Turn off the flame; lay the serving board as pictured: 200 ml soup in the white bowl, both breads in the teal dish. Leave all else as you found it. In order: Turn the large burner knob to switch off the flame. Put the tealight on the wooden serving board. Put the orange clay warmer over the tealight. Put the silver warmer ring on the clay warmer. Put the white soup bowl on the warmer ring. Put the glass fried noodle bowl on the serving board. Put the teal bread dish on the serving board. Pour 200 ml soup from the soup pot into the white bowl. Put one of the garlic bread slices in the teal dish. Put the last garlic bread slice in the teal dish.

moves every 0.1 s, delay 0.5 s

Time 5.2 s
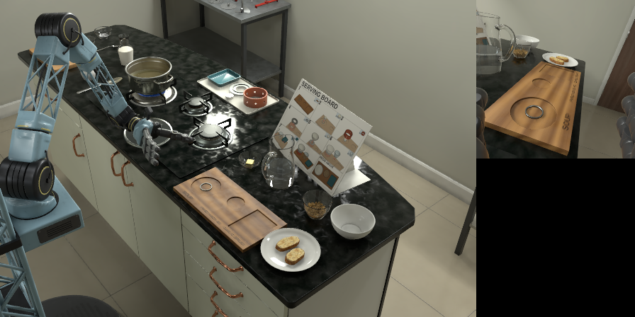C537 R438810673578511438439485422152t500408676i530590678m500590678r470590678e351698682

hold
R500497500
R500491500e500491500
R500483499e500483501
R500476499e500476500
R500472500e499473497
R500473500e500474497
R500476500e500476499
R500478500e500478500
R500478500e500478500
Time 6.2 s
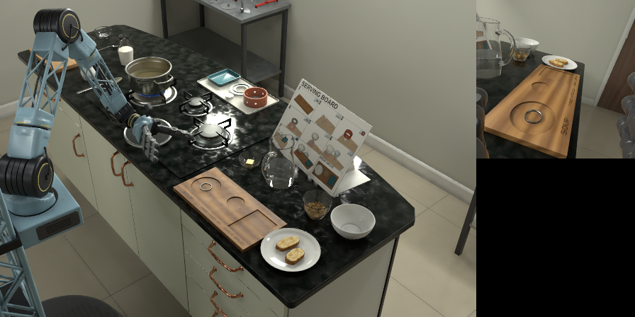C537 R438805673578511438439485422152t500408676i530590678m500590678r470590678e351694682

R500480499e500480502
R501486500e501485505
hold
hold
hold
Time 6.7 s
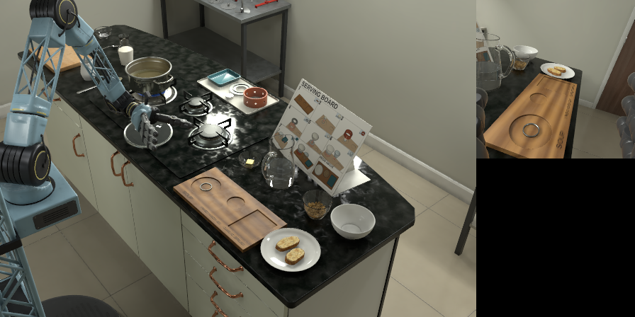C537 R438791673578511438439485422152t500408676i530590678m500590678r470590678e351679681

hold
hold
hold
B500500504
B501500510
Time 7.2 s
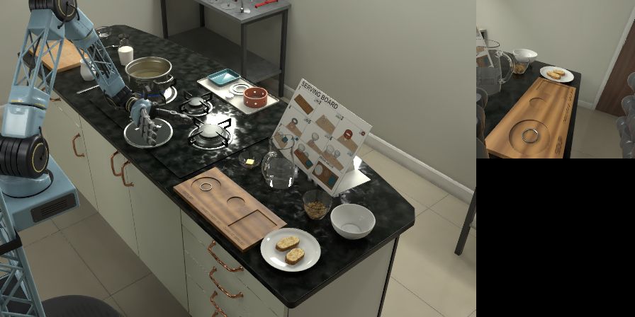C537 R438788673578511438439485422152t500408676i530590678m500590678r470590678e351676683

B502500518
B503500524
R499500500 B504500531
B504500537
B505500543
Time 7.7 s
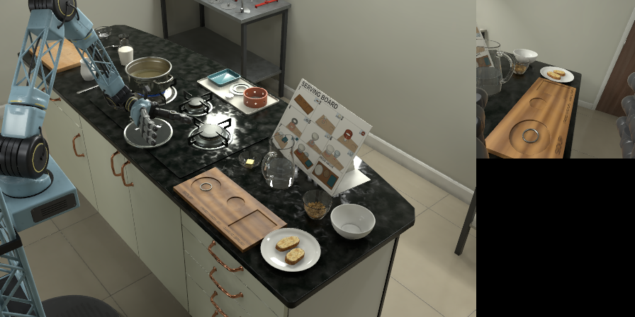C537 R438788674578511438440485422152t500408676i530590678m500590678r470590678e351675683

B505500549
R500499501 B506500555
B507500560
B507500564
B508500569
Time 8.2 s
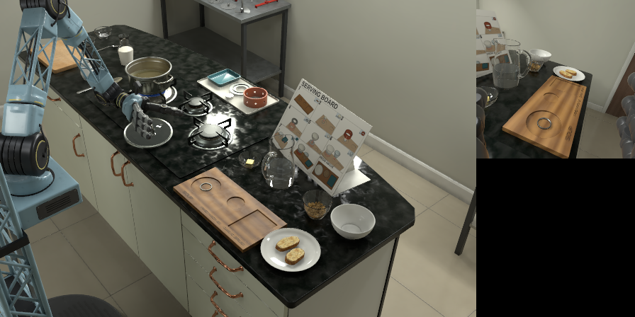C537 R427788689585511448450485415152t500408676i530590678m500590678r470590678e340675687

R499500499 B508501573
B509501576
B509501579
B509501581
B509501583
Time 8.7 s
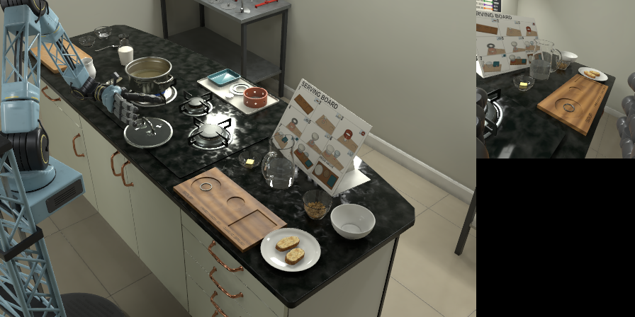C537 R405788711594511467469485406152t500408676i530590678m500590678r470590678e320675691

B509501584
B510501585
R500500500 B510501586
B510501586
B509501585
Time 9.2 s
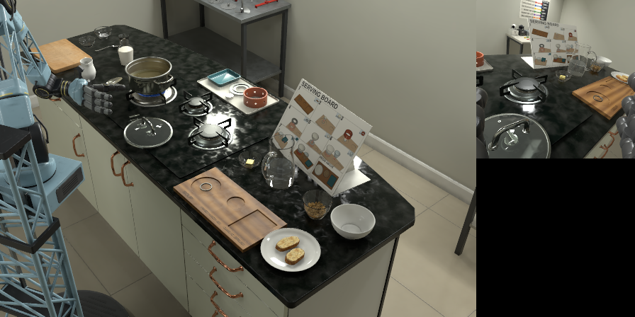C537 R369788733599511495496485401152t500408676i530590678m500590678r470590678e293675689

B509501583
B509501581
B509501578
B508501575
B508501572
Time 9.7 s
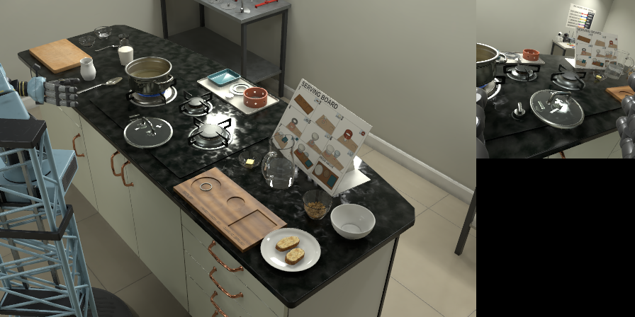C537 R325788744596511525526485405152t500408676i530590678m500590678r470590678e266676679

B508501569
B507501564
B506501559
R501499500 B506501554
B506501549
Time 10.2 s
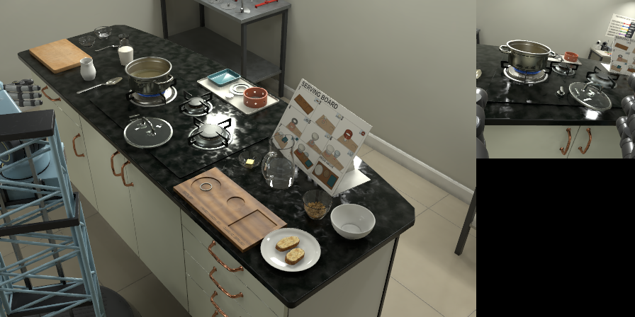C537 R288788742587511548549485414152t500408676i530590678m500590678r470590678e249676667

R501500501 B505501543
B504501536
B503501530
R501500501 B502501524
B501501518
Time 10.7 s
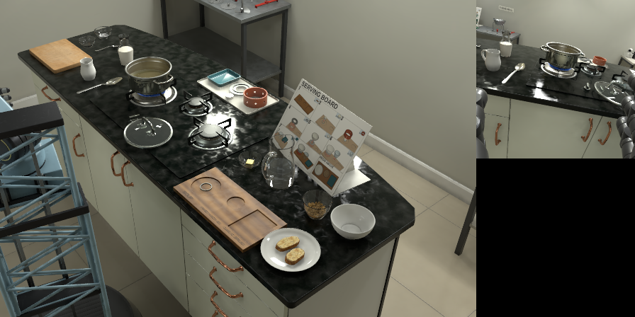C537 R257788734575511565566485427152t500408676i530590678m500590678r470590678e234675651

R502500501 B501501511
B501501503
B501501496
B503500488
B506500481
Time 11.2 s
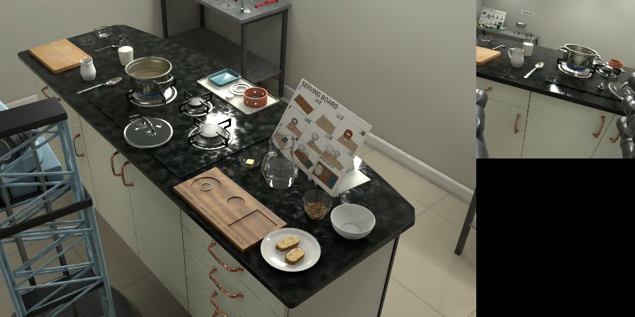C537 R242788727567511573574485435152t500408676i530590678m500590678r470590678e228675641

B508500473
B510500465
B512500458
R501500501 B514500452
B516500445
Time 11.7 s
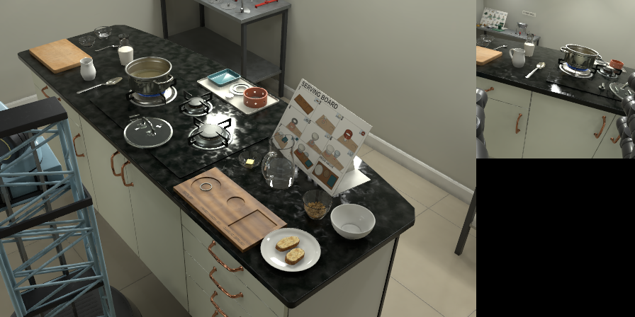C537 R243788730568511573573485434152t500408676i530590678m500590678r470590678e228675643

B518499439
R501500501 B519499433
B521499428
B522499424
R501500500 B523498419
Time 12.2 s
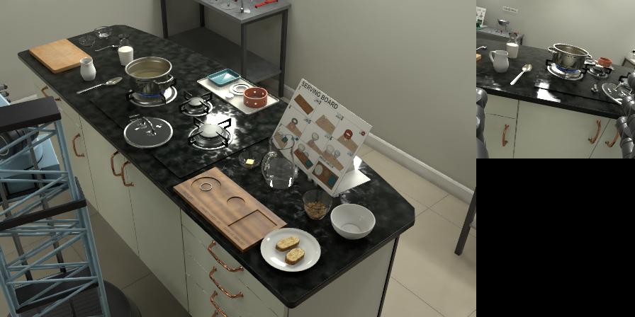C537 R259788746578511562563485424152t500408676i530590678m500590678r470590678e231675662

B524498415
B525498414
B526498413
B526498411
B527498410
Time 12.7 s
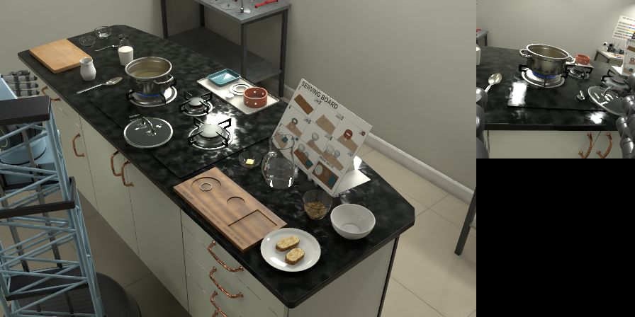C537 R290788767590511542543485411152t500408676i530590678m500590678r470590678e243675693

B526497410
B526497411
B525497414
B525498418
B524498421
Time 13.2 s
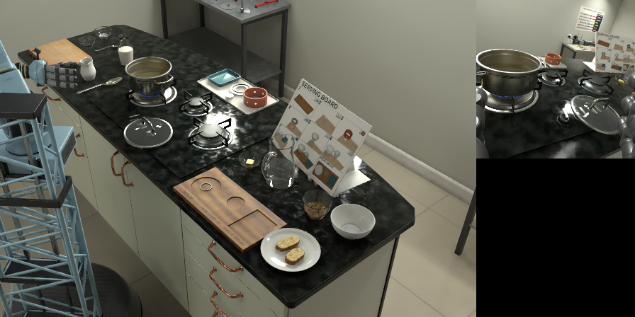C537 R334788781599511514515485402152t500408676i530590678m500590678r470590678e267675724

B523498424
B522498427
B520498433
B519498439
R499499500 B517498445
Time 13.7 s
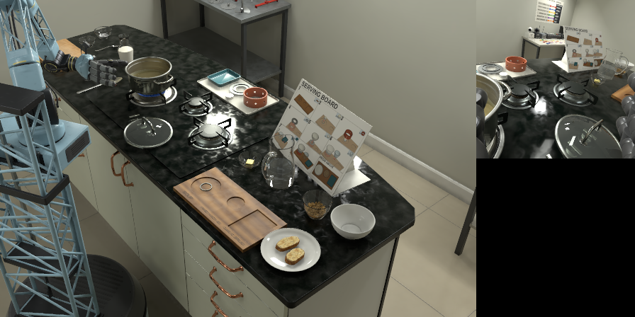C537 R379788783598511484486485402152t500408676i530590678m500590678r470590678e298675748

B515499452
B513499458
B511499464
B509499471
R499500500 B507499478
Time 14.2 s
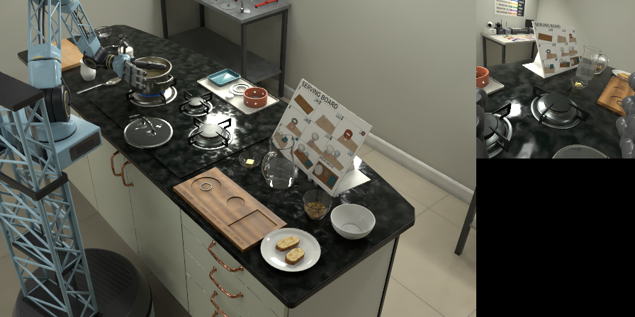C537 R414788774592511462464485408152t500408676i530590678m500590678r470590678e327675759

B505499485
R499500501
hold
hold
hold
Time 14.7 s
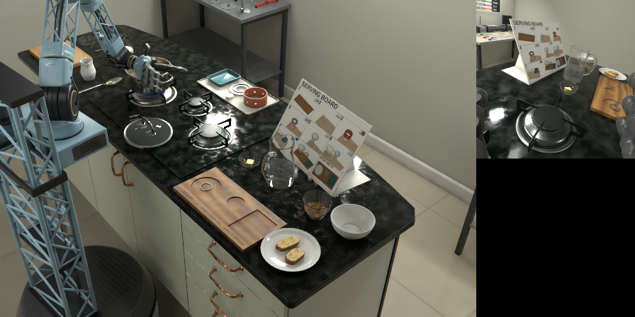C537 R431788767587511451453485413152t500408676i530590678m500590678r470590678e343675762

hold
hold
R503500505500497502500 B500500500
R506500510499495504500t500504500i500496500m500496500r500496500
R505500508t500507500i500493500m500493500r500493500
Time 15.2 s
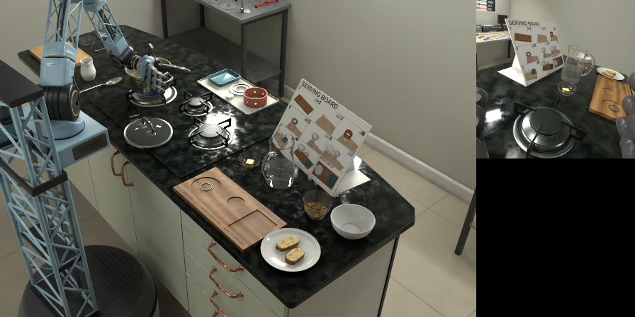C537 R433788766586511450452485414152t500408676i530590678m500590678r470590678e345675762

Rt500510500i500490500m500490500r500490500
Rt500510499i500490499m500490499r500490499
Rt500509499i500490499m500490499r500490499
Rt500507500i500490500m500490500r500490500
R500500500t500506500i500490500m500490500r500490500
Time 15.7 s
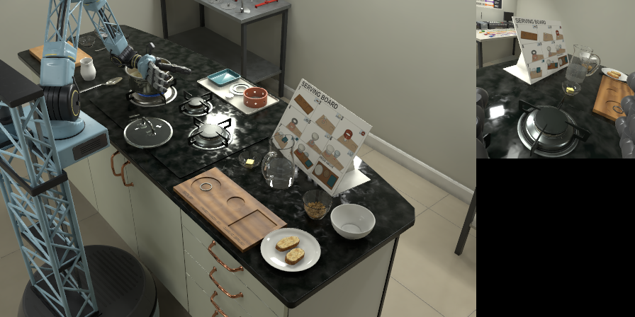C537 R434788769588513454456482412151t500412676i530586679m500586679r470586679e346674761

Rt500507500i500489500m500489500r500489500
R500500501500499500500t500507500i500489500m500489500r500489500
R501500503500498501500t500508499i500489500m500489500r500489500
R501501507500496503500t500508499i500488500m500488500r500488500
R501501511500495504500t500509500i500488500m500488500r500488500
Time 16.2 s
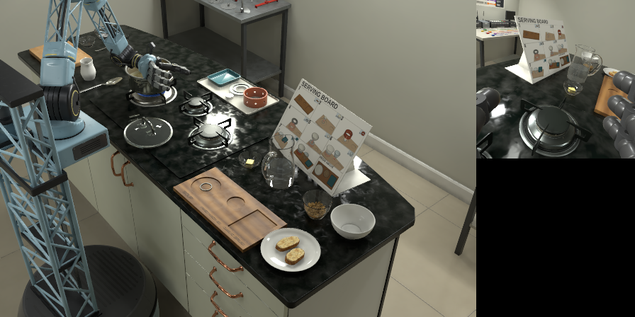C537 R434788769588513454456482412122t500424676i530570678m500570678r470570678e346674761

R501501516501493505500t500509500i500488500m500488500r500488500
R501501521501490506500t500510500i500489500m500489500r500489500
R500501525500488507500t500511500i500489500m500489500r500489500
R498500528500486508500t500511500i500488500m500488500r500488500
R496500533500484509500t500510500i500488500m500488500r500488500
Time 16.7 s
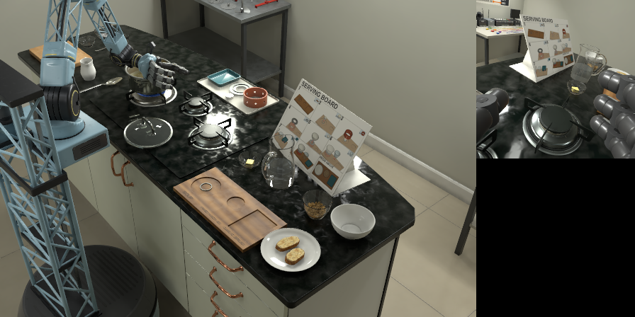C537 R435788772589516458461481410094t500435676i530552678m500552678r470552678e346673760

R493499537499481510500t500511500i500488500m500488500r500488500
R490497541499479510500t500511500i500488500m500488500r500488500
R485496543498477510500t500512500i500489500m500489500r500489500
R480494545497476510500t500512500i500495500m500495500r500495500
R475492547497474509500t500512500i500496500m500496500r500496500e495481475
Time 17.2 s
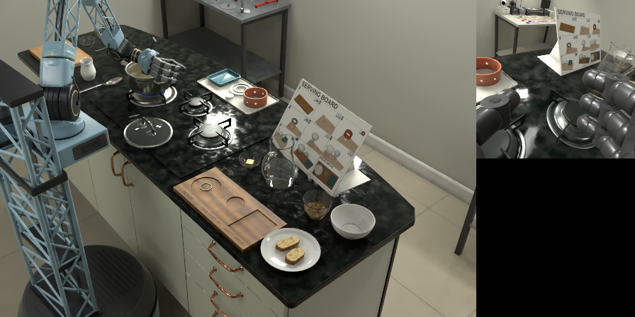C537 R434789786593528477483477404062t500449676i530535678m500535678r470535678e346668754

R469489548496471509500t500512500
R463487547495469508500i500499500m500499500r500499500
R457484545494468507500t500506498i500496499m500496499r500496499
R452482542493466505500t500501500i500499500m500499500r500499500
R448479539492464503500t500503500
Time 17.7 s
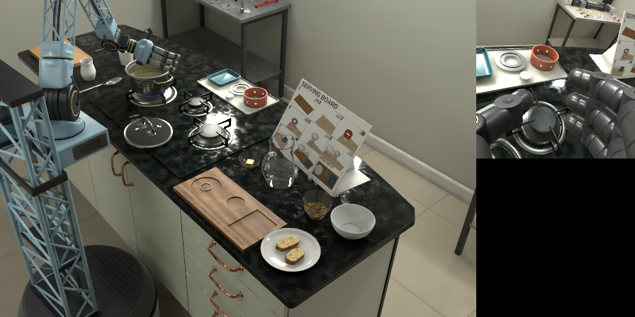C537 R426787809590543512525473407033t500465676i530522678m500522678r470522678e345659744

R446477533491463500500t500505499i500498499m500498499r500498499
R448476527489462497500t500513496i500494498m500494498r500494498
R452477522488461494500t500501500i500501500m500501500r500501500
R458477516487461491500t500501500i500501500m500501500r500501500
R467478509487462487500t500496502i500504501m500504501r500504501
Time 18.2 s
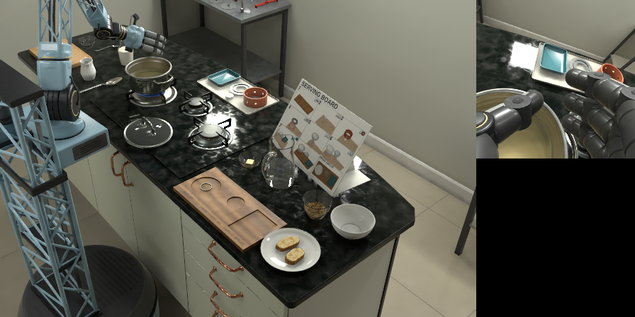C537 R403780833567555550572468439022t500474676i530520678m500520678r470520678e344650729

R476480504487464485500
R484482501487466483500i500502501m500502501r500502501
R491485498488469483500
R497487495489471482500
R502488492489473482500
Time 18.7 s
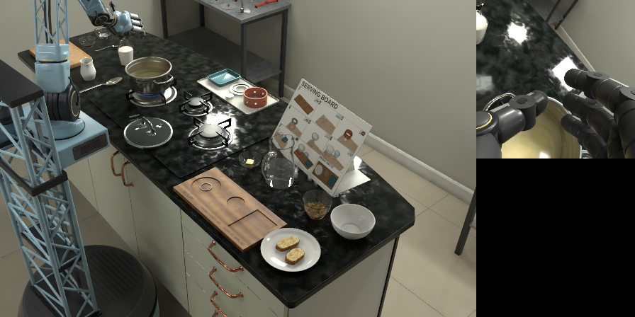C537 R381770843536562570588452496016t500479674i530518677m500518677r470518677e344644717

R506489491489475483500
R507491490489477484500
R510492489490478484500
R511492488491480485500
R512493487491482486500
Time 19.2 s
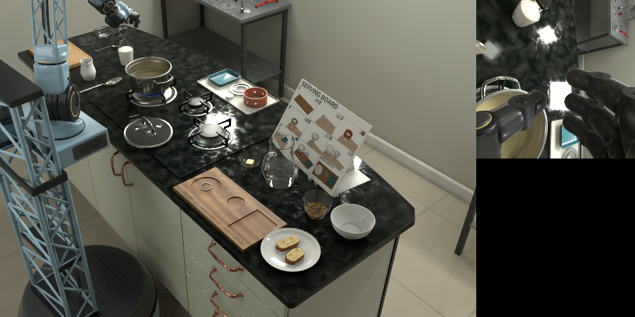C537 R375762841516570570551434555020t500477675i530521678m500521678r470521678e345640706

R511494487492483487500
R511494488492485489500
R512495489493487490500
R511496490494489491500
R509497491494491492500
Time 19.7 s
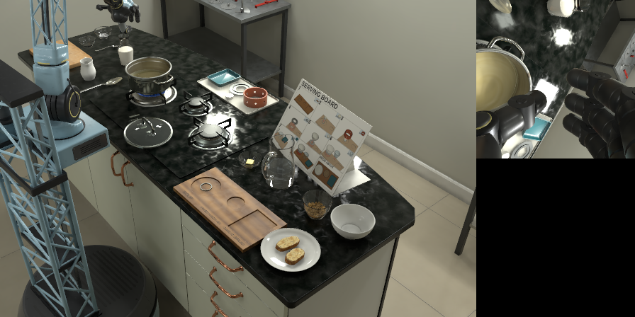C537 R379758836511577563511436576020t500477675i530521678m500521678r470521678e346639701

R508497492495493494500
R506497494496494496500
R504498496498496497500
R502499498
hold
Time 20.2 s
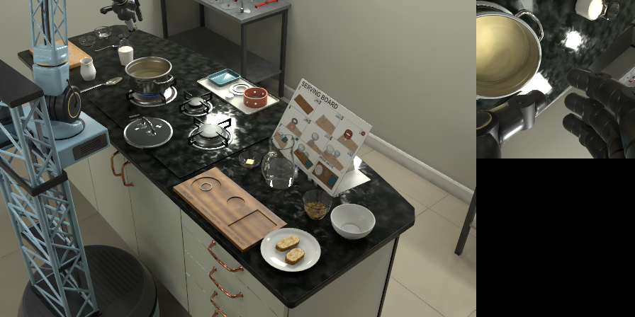C537 R385756830511583555479448583020t500477675i530521678m500521678r470521678e347638697

hold
R501507494497499499500
R501516486495498499500
R501528478493497499500e498501505
R500535472492497499500
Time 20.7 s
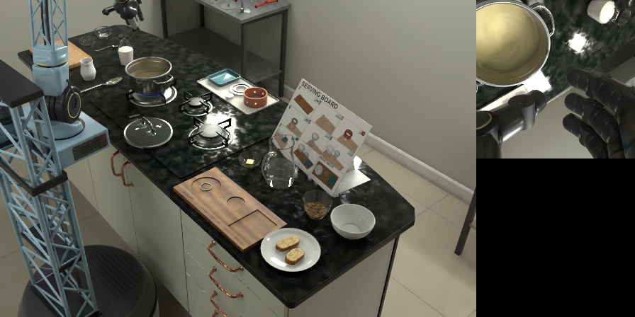C537 R386755828512584553471452583020t500477675i530521678m500521678r470521678e348638696

R499538468491496498500
R499538466491496498500
R499537465491496499500
R497536464491496500500
R496534463490495500500
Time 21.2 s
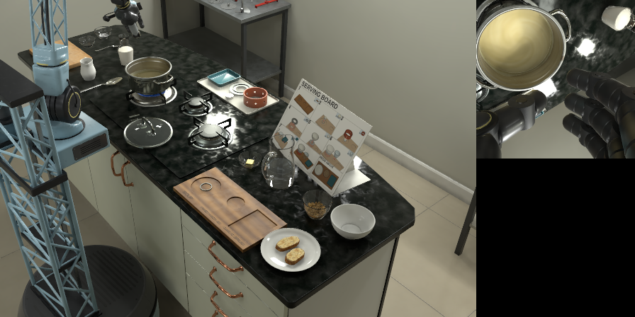C537 R387763821512587547468458585020t500477675i530521678m500521678r470521678e347638697

R496533462490495500500
R496532461491495500500
R495531460491495500500
R493529460491495500500
R493527461491495500500
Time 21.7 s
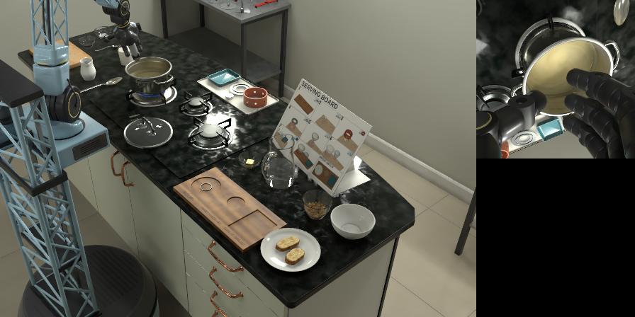C537 R385784801510594533460474588020t500477675i530521678m500521678r470521678e348639700

R494522467492496501500
R495516475494497501500
R497508486
hold
hold
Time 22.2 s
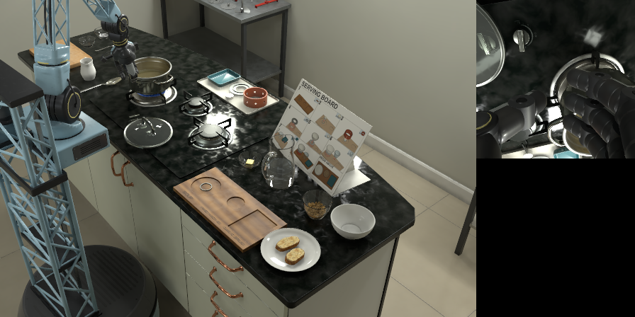C537 R383798783508598521453486587020t500477675i530521678m500521678r470521678e350640702

hold
R500509499498500501500
R499519498497500501500
R499532497495500502500
R498539495494500503500
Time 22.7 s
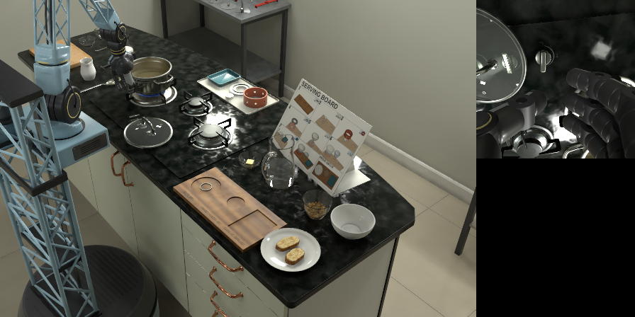C537 R381803774506599514450491586020t500477675i530521678m500521678r470521678e350640703

R498544494493500503500
R498544495494500503500e516523547
R497536496495500503500
R498525497496501502500
R500512497
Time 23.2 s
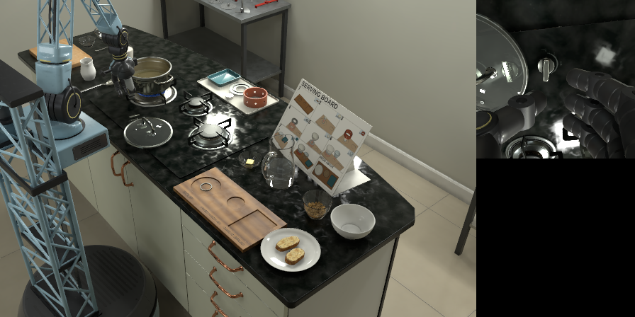C537 R380815772504600508450495586020t500477675i530521678m500521678r470521678e355645716

hold
hold
R500500500
R500501500
R500507500
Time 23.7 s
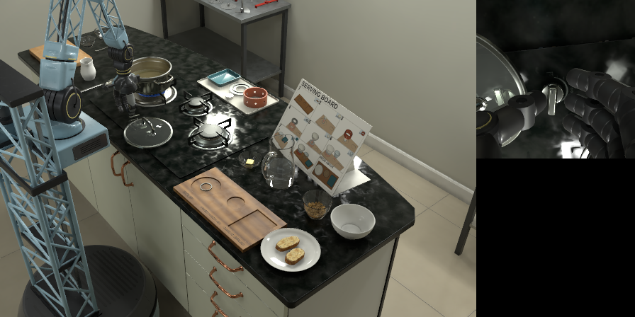C537 R380830770500600499450501587020t500477675i530521678m500521678r470521678e360654733

R501513500
R501517501501501500500
R501516501
R500510500
hold
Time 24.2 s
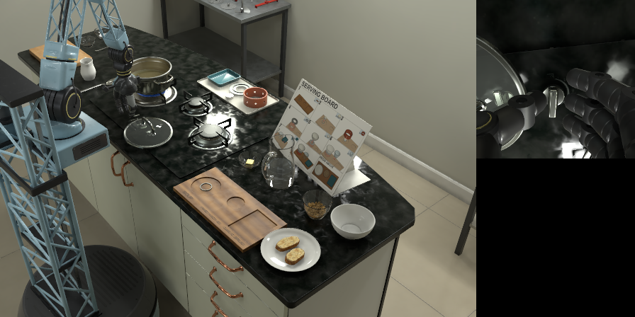C537 R380831770500600499450501587020t500477675i530521678m500521678r470521678e361654733

hold
hold
R500499500500502500500t500501500i500498500m500498500r500498500
R500500500500503500500t500504500i500495500m500495500r500495500
R500500501500506500500i500495500m500495500r500495500
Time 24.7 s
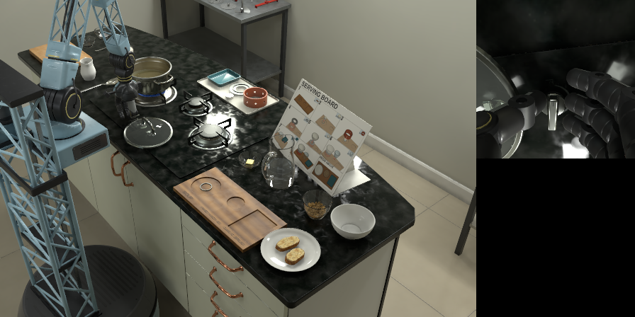C537 R380838771500600500451500587020t500477675i530521678m500521678r470521678e364658739

R500500501500510500500t500504500i500495500m500495500r500495500
R500500502500517500500t500499500i500495500m500495500r500495500
R499500503500522500500i500495500m500495500r500495500
R499500504500529501500i500495500m500499500r500498500
R500500504500533501500i500495500r500500499
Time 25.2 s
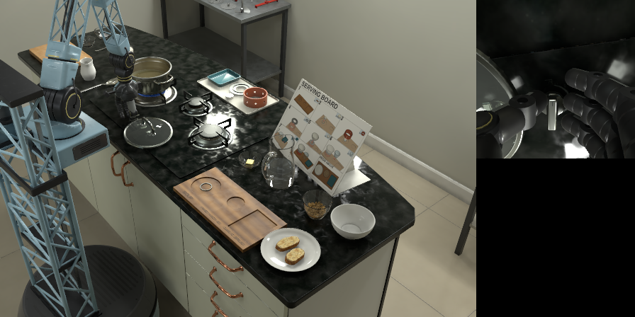C537 R380837771500600500454500589015t500479676i530518678m500518678r470518678e364658739

R501500504500536500500i500500499m500498499r500498499
R502500504500536500500t500505499i500499499m500496499r500495499
R502500504500536500500t500510497i500497498m500493498r500493498
R503500503500536500500t500512495i500495498m500492497r500492497e482504508
R502500503500536500500t500511496
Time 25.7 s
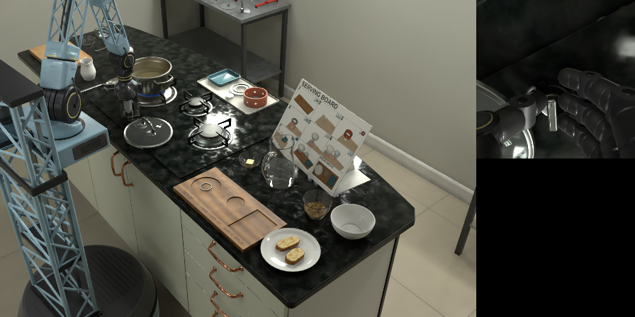C537 R380837772500600500490500600012t500478676i530511678m500514679r470514679e361659741

R502500503500536500500i500498499
R503500502500536501500
R503500502500536501500
R504500502500536501500
R504500501500535500500
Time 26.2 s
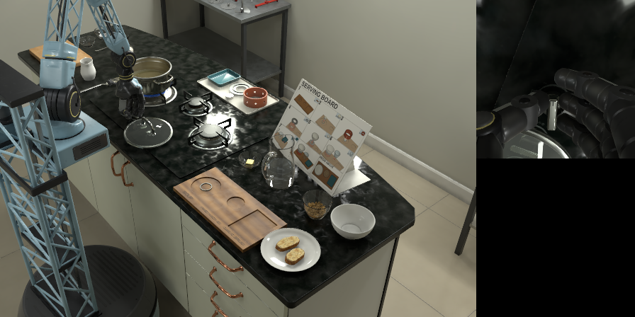C537 R381837775500600500557500582008t500481675i530506676m500514679r470513678e352660745

R504500501500535500500
R504500500500536501500e482507510
R504500500500536501500e483508510
R504500499500536500500e484507509
R504500498500536500500e486507507
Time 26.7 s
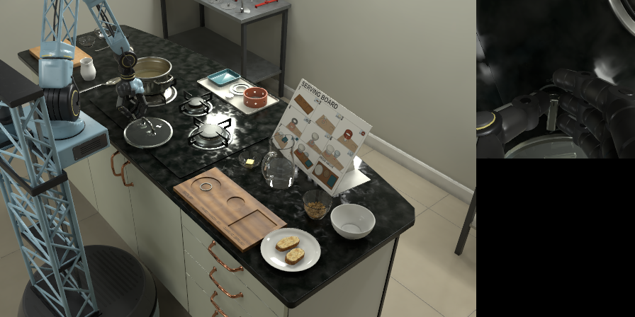C537 R383837776500600500595500531008t500482675i530505676m500514679r470513678e345663748

R504501498501536501500e488507507
R504501497501536501500e490507506
R504501496501535501500t500508497i500499500m500490497r500496499
R503501497501528500500
R502500498501519500500
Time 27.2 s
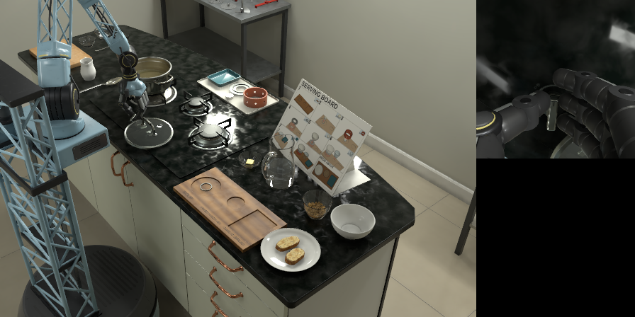C537 R385837775501600499595499468008t500482675i530505676m500514679r470513678e335666753

R501500498500509500500
R500501499
hold
hold
R500490499t500505498m500496498r500497499
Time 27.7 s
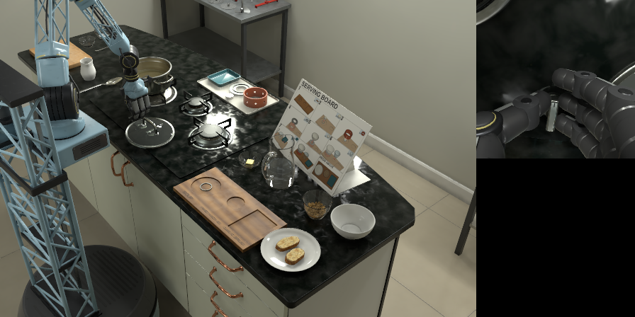C537 R386837774500600500566500425007t500483675i530505676m500513679r470511678e330669755

R503478499t500499500m500499500r500499500
R515470498502499499500i500501500m500501500r500500499
R529471498503498498500t500496501i500505501m500505501r500504501
R543477498503497497500t500493501i500513502m500509500r500509501e517490489
R550483497503496496500t500490501i500516502m500511500r500512501e524494495
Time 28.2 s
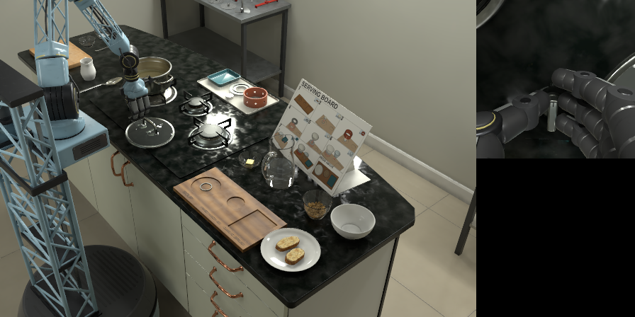C537 R386836774500600500564500423007t500482675i530504676m500512679r470511678e329669755

R552487496504495496500t500488500i500517501m500512499r500513500e529496496
R554487498504495496500t500487500i500515501m500512499r500513500e532496495
R554488502504495495500t500487500i500514501m500511500r500512500e531498497
R552490507504495495500t500491500m500508500e529501500
R551493514504495495500t500496500r500505500
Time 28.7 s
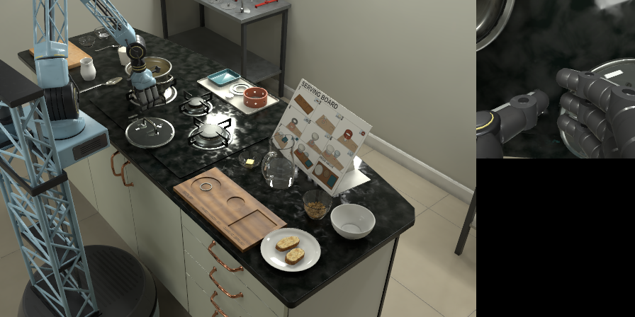C537 R399824773503600504567501425015t500478675i530512677m500517679r470516678e332662747

R550494520503495494500t500500501
R547497527503495493500t500502500
R543499531503495493500
R541501534503495494500
R541501535503496494500e516519518
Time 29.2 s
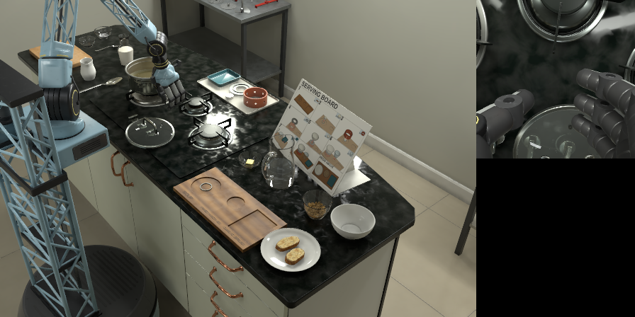C537 R429818776510599512574501433048t500462676i530533678m500533678r470533678e350662747

R541501536503496494500
R540501537503496493500
R540501536503495493500
R540502535503495493500
R540502536503496494500
